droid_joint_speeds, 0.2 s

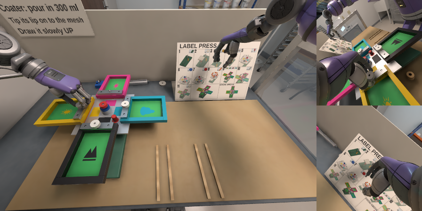R joints 144 58 -111 86 94 -54 14, 617 -304 228, 0 0 -100, 97 25 0, 39, tips 15 20 124, 24 73 125, 6 74 125, -10 40 66. L joints 136 69 -112 93 132 -75 -80, 458 290 154, 0 0 -100, 9 100 0, 22, tips 16 -29 124, 24 -66 125, 6 -66 125, -10 -43 56. Torso joints 387. Base. Head -3 50. Camera 177 -4 462, 65 -3 -76, -4 -100 0

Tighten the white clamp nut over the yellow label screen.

[-0.03, 0.00, -0.01, 0.00, -0.01, 0.03, 0.00, 0.59, 0.000, 0.000, 0.000, 0.000, 0.000, 0.000, 0.000, 0.000, 0.000, 0.000, 0.000, 0.000, -0.22, -0.73, 0.07, -0.73, 0.09, -1.17, -1.71, 0.93, 0.000, -0.019, -0.006, -0.003, 0.014, -0.003, 0.000, 0.013, -0.005, 0.000, 0.000, 0.000, 0.011, 0.000, 0.000, 0.00, 0.00, 0.00]
